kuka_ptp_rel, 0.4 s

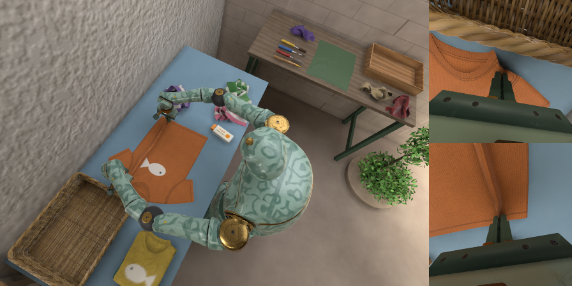R joints 90 19 -98 46 -116 89 -89, 644 -218 28, 0 -1 -100, 100 0 0, 3. L joints 84 19 -82 45 107 -97 -34, 646 216 29, 0 0 -100, 100 1 0, 3. Torso joints 272. Base. Camera 222 329 1148, 9 -43 -90, -90 -42 12

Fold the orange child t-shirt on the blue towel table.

R: PTP_REL {A1 3.28, A2 2.79, A3 -0.30, A4 6.06, A5 -0.62, A6 1.74, A7 2.42}
R: GRIP(0.5)
L: PTP_REL {A1 2.29, A2 2.88, A3 0.44, A4 6.24, A5 1.40, A6 -3.03, A7 4.43}
L: GRIP(0.0)
